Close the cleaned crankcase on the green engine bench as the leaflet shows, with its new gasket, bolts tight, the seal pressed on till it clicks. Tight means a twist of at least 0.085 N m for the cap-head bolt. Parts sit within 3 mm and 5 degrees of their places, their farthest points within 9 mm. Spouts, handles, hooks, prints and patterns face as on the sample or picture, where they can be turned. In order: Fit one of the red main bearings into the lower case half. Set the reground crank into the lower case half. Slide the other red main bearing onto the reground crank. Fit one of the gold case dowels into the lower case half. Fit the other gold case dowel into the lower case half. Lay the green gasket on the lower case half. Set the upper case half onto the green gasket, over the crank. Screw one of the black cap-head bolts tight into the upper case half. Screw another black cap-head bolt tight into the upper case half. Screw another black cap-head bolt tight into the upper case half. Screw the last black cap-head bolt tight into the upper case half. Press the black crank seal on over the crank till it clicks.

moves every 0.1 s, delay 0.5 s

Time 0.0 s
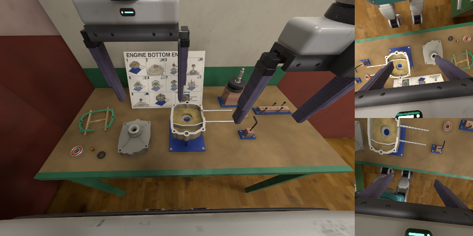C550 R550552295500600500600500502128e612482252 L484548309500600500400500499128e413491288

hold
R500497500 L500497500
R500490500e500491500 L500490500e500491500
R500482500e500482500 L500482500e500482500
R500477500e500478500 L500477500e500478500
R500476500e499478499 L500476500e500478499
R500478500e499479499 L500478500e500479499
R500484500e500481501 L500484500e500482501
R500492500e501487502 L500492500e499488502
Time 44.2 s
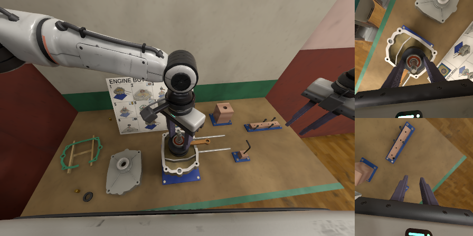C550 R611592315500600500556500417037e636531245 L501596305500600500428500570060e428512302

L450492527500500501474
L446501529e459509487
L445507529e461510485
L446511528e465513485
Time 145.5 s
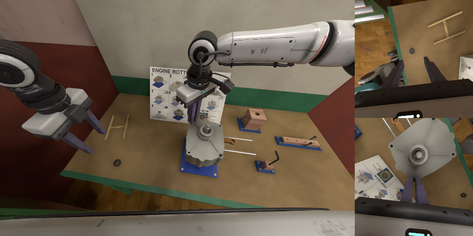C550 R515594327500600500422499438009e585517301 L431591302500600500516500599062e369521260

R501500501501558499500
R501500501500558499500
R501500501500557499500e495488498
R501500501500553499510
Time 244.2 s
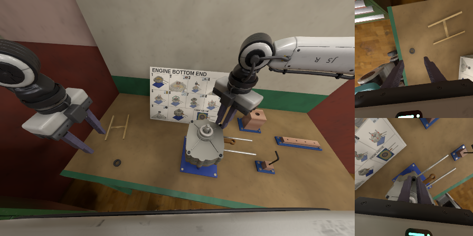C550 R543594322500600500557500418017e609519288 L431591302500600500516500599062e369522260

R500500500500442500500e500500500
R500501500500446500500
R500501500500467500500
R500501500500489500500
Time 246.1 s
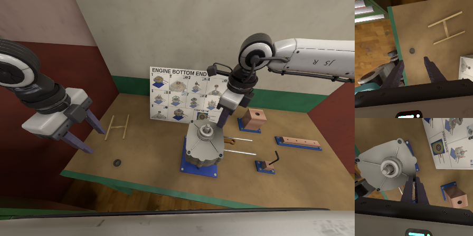C550 R543594322500600500563500578008e609522288 L431590302500600500516500599062e369522260

R500501500500558500500
R500501500500558500500e500495499
R500501500500558500500
R500501500500558499500
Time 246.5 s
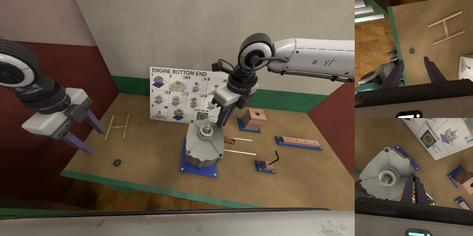C550 R543594322500600500592500539008e609522288 L431590302500600500516500599062e369522260

R500501500500557499500
R500501500501557499500e499493499
R500501501501558500500
R500501501500558500500
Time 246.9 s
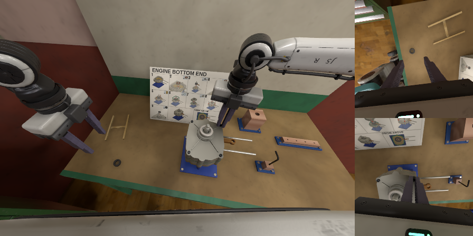C550 R543594322500600500589500453008e609520288 L431591302500600500516500599062e369522260

R500501501500558500500
R500501501500558500500e497493500
R500501501500558499500
R500501501501558499500
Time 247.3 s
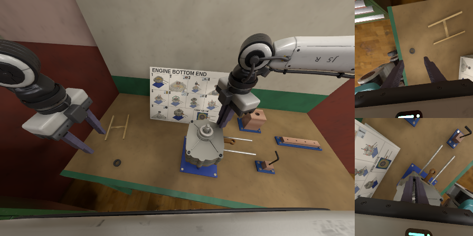C550 R543594322500600500531500405008e609518288 L431591302500600500516500599062e369522260

R500501501501558499500
R500501501501558500500
R500501501501558500500e498493499
R500501501500558499500
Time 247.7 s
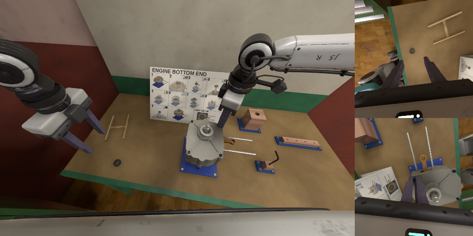C550 R543594322500600499436499423008e608516287 L431590302500600500516500599062e369522260

R500501501500557499500
R500501501501557499500
R501501501501558499500e497491499
R501501501500558499500
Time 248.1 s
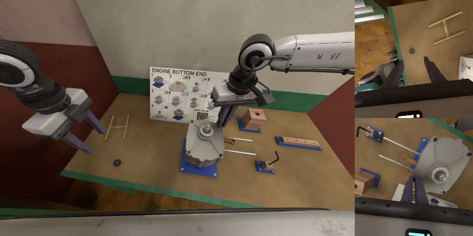C550 R543594322500600500400500502008e608514287 L431591302500600500516500599062e369522260

R501501501500558499500
R501501501500554499510
R501500501500533499509
R501500501500511499500
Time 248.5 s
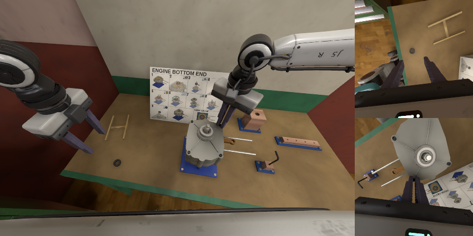C550 R543594322500600500438500578008e607511287 L431591302500600500516500599062e369522260

hold
hold
hold
hold
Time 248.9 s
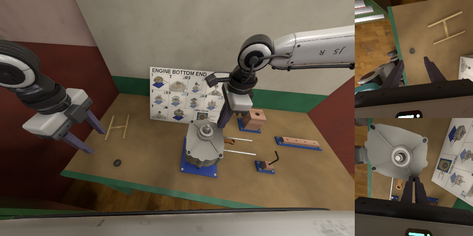C550 R543594322500600500514500599008e606508287 L431591302500600500516500599062e369522260

hold
hold
R500499500500476501500e501500499
R500499500500451501500
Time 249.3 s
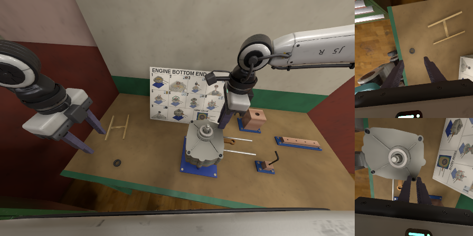C550 R543594322500600500518500598017e606508287 L431591302500600500516500599062e369522260

R500499499500443500500
R500500499500442500500
R500500500500442500500e503506500
R500500500500442500500
R500500500500442500500
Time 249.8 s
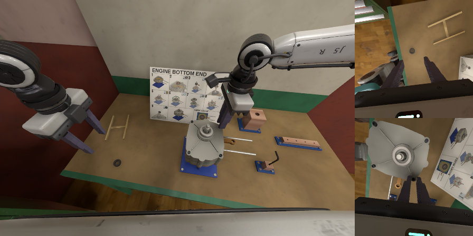C550 R543594322500600500492500600017e606508286 L431591302500600500516500599062e369522260

R500501501500442501500e501505501
R500500500499442501500
R500500500499442500500
R500500500500442500500
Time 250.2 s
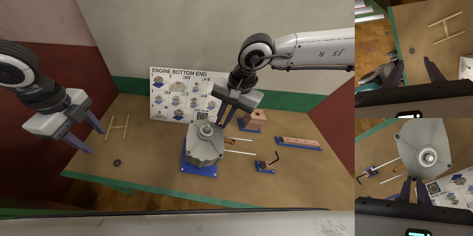C550 R543594322500600500418500557017e607511287 L431591302500600500516500599062e369522260

R500500500500443501500e501504500
R500500500500443501500
R500500500500442500500
R500500500500442500500e500503501
